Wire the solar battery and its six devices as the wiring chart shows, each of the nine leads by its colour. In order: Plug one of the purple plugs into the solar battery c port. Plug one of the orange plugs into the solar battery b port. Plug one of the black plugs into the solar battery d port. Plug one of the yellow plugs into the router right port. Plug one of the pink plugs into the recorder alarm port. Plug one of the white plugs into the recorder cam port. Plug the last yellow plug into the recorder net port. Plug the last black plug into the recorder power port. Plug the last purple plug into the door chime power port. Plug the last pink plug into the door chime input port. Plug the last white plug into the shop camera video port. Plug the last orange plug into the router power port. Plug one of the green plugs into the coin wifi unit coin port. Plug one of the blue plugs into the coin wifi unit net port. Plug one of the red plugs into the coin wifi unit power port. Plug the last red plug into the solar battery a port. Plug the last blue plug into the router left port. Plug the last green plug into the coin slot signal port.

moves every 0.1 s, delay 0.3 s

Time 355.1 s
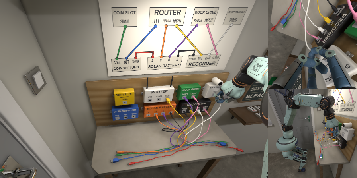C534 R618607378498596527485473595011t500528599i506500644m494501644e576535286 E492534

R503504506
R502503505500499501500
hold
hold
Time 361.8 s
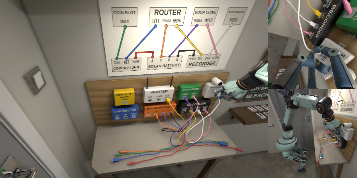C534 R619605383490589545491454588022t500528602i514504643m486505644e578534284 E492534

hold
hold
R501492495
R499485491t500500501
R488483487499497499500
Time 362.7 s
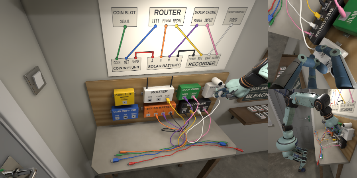C534 R617600380490589545489454588028t500528601i517509646m483509646e575531281 E492534

R452501484495484498500
R452500485496484499500
R451500485496484499500
R452500485496484499500
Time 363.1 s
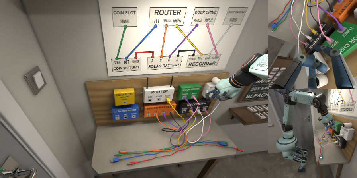C534 R599598373487591539470459586028t500528602i517509646m483509646e566523274 E492534

R452501485496484498500
R452501485496485498500
R451501485496484498500
R452502485497484498500
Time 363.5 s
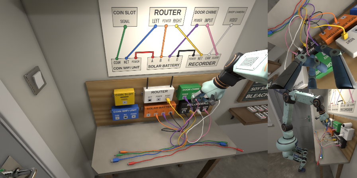C534 R577599366482594530449465578028t500528603i517509646m483509646e558519269 E492534

R452503485497484498500
R452506486497484498500
R452511486497484497500
R455518487497485497500
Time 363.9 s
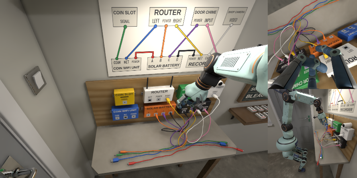C534 R556599359480596520430471565028t500528602i517509646m483509646e552517264 E492534

R458524487497484497500
R459528488498484497500
R459530488498485497500
R460530488498485497500
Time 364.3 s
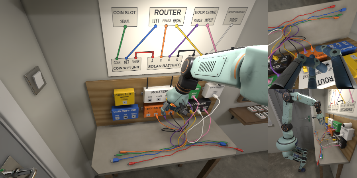C534 R536604352481597512415477548028t500528602i517509646m483509646e548516262 E492534

R460530488499484497500
R460530488500484497500
R459529488499485497500
R460529488499485496500
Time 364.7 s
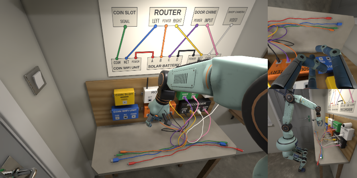C534 R518617347484599504405484528028t500528603i517509646m483509646e544518267 E492534

R461528488500485497500
R461528487500485497500
R464527489500486497500
R472520492501489498500
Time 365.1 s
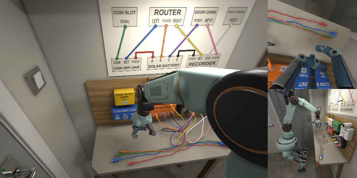C534 R501630341490599500401490505028t500528602i517509646m483509646e536522273 E492534

R481514494501493499500
R490507496
R497502499500499500500
hold
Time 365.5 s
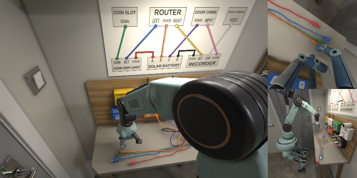C534 R486641336494600499401494484028t500528603i517509646m483509646e528528278 E492534

hold
R504505502
R508512504
R512518507500499500500
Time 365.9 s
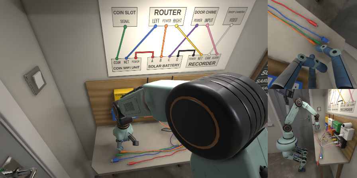C534 R483643335495600499402495481028t500528602i517509646m483509646e526529279 E492534

R515522508
R514522507500499500500
R512521506
R507518504
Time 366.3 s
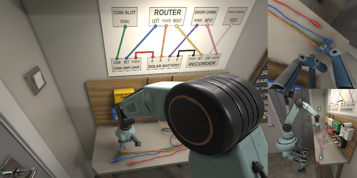C534 R486647337495600499402495480028t500528603i517509646m483509646e526530281 E492534

R503515501
R501511500
R500507500
R500504500
